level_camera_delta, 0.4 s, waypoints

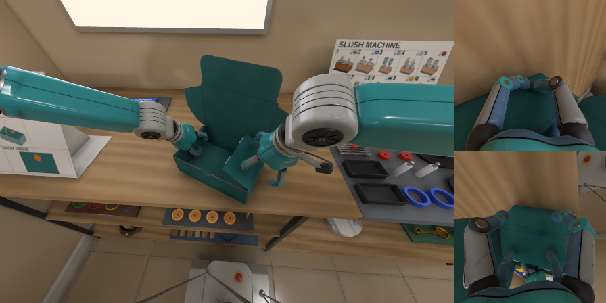R 95 312 233, -11 93 34, -95 1 -31, 87, tips 0 -52 123, 51 0 123, 0 49 123, -52 0 123. L -104 394 378, 34 82 46, -32 -36 88, 12, tips 0 7 118, 8 0 119, 0 -18 118, -20 0 120. Base. Head 4 49. Camera 1221, 0 76 65, 100 0 0

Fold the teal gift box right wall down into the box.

R485526509497502495505t500500500i501500500m500505500r500500500 L501506500502501499489t500490494i493500496m500518489r502500499 B500500500 E501499
